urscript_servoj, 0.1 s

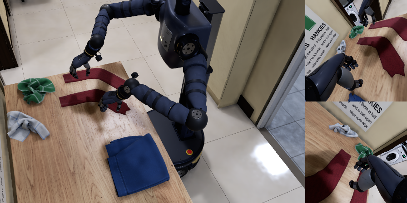R joints 68 31 -79 105 38 -80 69, 562 -69 912, 0 0 -100, 100 7 0, 41, tips 15 19 124, 21 75 125, 4 76 125, -13 75 121, -28 78 109. L joints 53 70 -61 127 63 -57 23, 459 223 940, 0 0 -100, -83 56 0, 42, tips 15 -18 125, 21 -75 125, 4 -75 125, -13 -76 121, -27 -77 110. Torso joints 696. Base. Camera 628 1166 2046, -25 -62 -74, -95 31 6
servoj([1.1917, 0.5445, -1.3779, 1.8368, 0.6604, -1.4017, 1.2108]) # right
rq_move(145) # right
set_thumb([0.015, 0.019, 0.124]) # right
set_index([0.021, 0.075, 0.125]) # right
set_middle([0.004, 0.076, 0.125]) # right
set_ring([-0.013, 0.075, 0.121]) # right
set_little([-0.028, 0.078, 0.109]) # right
servoj([0.9322, 1.2284, -1.0664, 2.2128, 1.1054, -1.0022, 0.4010]) # left
rq_move(144) # left
set_thumb([0.015, -0.018, 0.125]) # left
set_index([0.021, -0.075, 0.125]) # left
set_middle([0.004, -0.075, 0.125]) # left
set_ring([-0.013, -0.076, 0.121]) # left
set_little([-0.027, -0.077, 0.110]) # left
set_torso([0.696])
set_base([0.000, 0.000, 0.0000])

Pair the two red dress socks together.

servoj([1.1835, 0.5762, -1.3713, 1.8208, 0.6664, -1.3644, 1.1791]) # right
set_thumb([0.015, 0.018, 0.124]) # right
servoj([0.9225, 1.1465, -1.0845, 2.2584, 1.0208, -1.0526, 0.4712]) # left
set_index([0.021, -0.076, 0.125]) # left
set_little([-0.027, -0.078, 0.110]) # left
set_base([0.000, 0.000, 0.0002])
